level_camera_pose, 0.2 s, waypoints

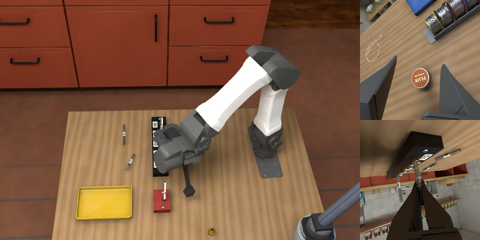R -9 1065 775, -52 59 63, -78 -1 -63, 7. L 150 1019 221, -82 57 1, 42 59 70, 75. Camera 1129, 3 76 65, 100 -4 0
R498766444448559563422499437007 L538755305418557501542559570075

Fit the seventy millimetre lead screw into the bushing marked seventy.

R498767444449559563422499437006
